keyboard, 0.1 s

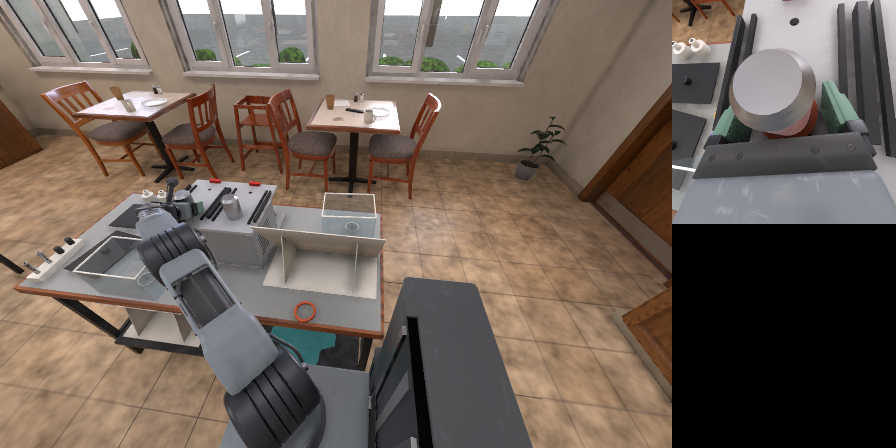R -542 566 698, -4 48 88, 100 0 5, 82. Base. Head -83 43. Camera 1529, 0 68 73, 100 0 0

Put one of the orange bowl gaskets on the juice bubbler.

> z2
